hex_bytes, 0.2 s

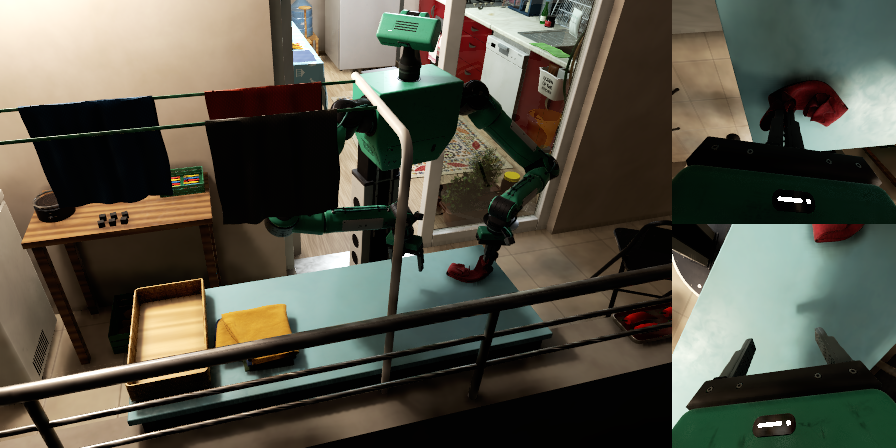R 248 1096 1319, 19 98 6, 85 -13 -52, 89. L 545 1131 1399, -6 100 1, -100 -6 -1, 3. Base. Camera 2013, 0 58 82, 100 -1 0

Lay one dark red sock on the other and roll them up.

7BB7E97F78008008003107EE8937E489C7FD852FFF800800800
